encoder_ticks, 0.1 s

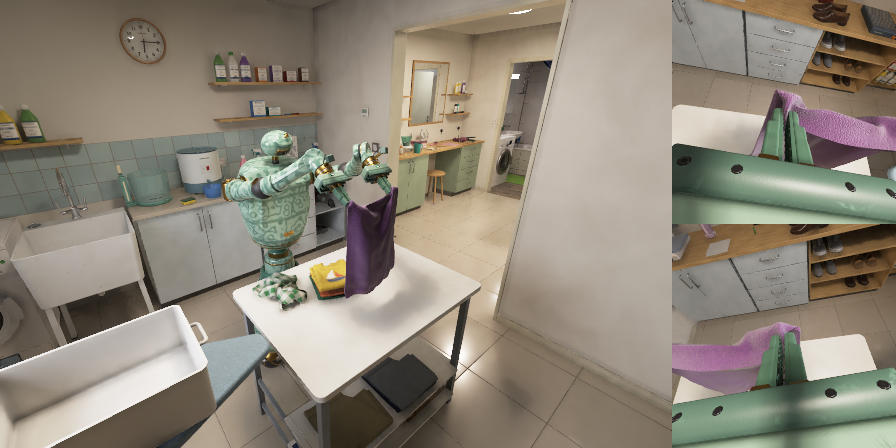R joints 108 1 -50 36 63 -84 -132, 774 -104 1288, 82 6 -57, 7 -100 1, 4. L joints 107 2 -50 38 63 -84 -132, 775 108 1283, 82 -7 -58, -7 -100 1, 4. Torso joints 316. Base. Camera 1539 -748 1637, -72 56 -40, 62 78 -2
3279,2057,1479,2458,2759,1093,547,4,3269,2070,1480,2475,2767,1092,552,4,316,0,0,2048

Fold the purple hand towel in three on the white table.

3279,2057,1479,2460,2759,1091,549,4,3269,2071,1480,2477,2767,1090,555,3,316,0,0,2048
